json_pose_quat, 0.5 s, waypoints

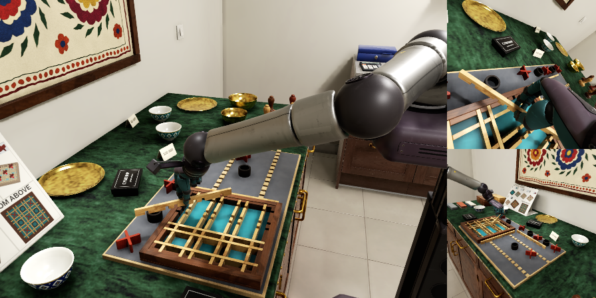R 597 178 105, 2 -2 -100, 64 -77 3, 3, tips 15 38 124, 23 56 125, 6 56 125, -10 42 57, -21 40 54. Base. Camera 256 861 643, 28 -84 -46, -95 -32 -1
{"arm": {"position": [0.597, 0.178, 0.105], "rotation": [0.011, 0.941, 0.338, 0.006], "gripper": 0.003, "thumb": [0.015, 0.038, 0.124], "index": [0.023, 0.056, 0.125], "middle": [0.006, 0.056, 0.125], "ring": [-0.010, 0.042, 0.057], "little": [-0.021, 0.040, 0.054]}, "base": [0.000, 0.000, 0.000]}

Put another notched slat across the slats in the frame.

{"arm": {"position": [0.530, 0.164, 0.102], "rotation": [0.018, 0.995, 0.095, 0.001], "gripper": 0.000, "thumb": [0.016, 0.053, 0.119], "index": [0.022, 0.048, 0.122], "middle": [0.006, 0.048, 0.121], "ring": [-0.010, 0.042, 0.056], "little": [-0.020, 0.040, 0.055]}}
